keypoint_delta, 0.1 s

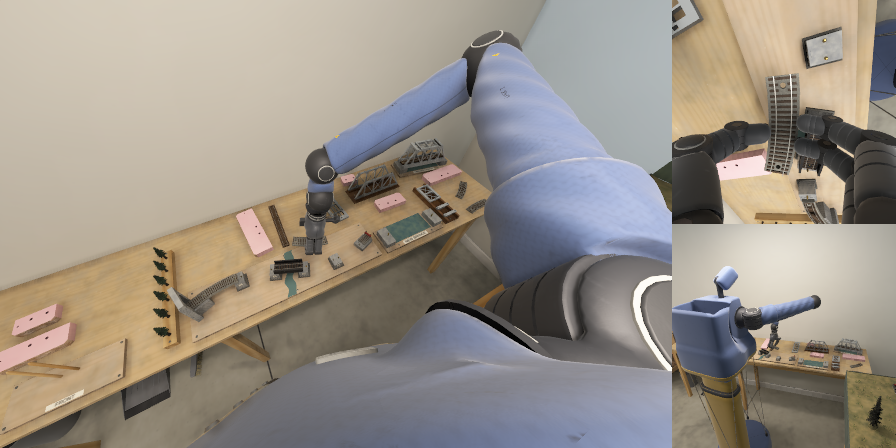R -98 717 468, -20 98 8, 15 11 -98, 28, tips 0 -27 159, 15 23 160, -15 23 160. Base. Head -21 52. Camera 832, 0 79 61, 100 0 0

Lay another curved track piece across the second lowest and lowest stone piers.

R532512503531510466534501496t500509496i500493497m500493497 B500500500 E500500
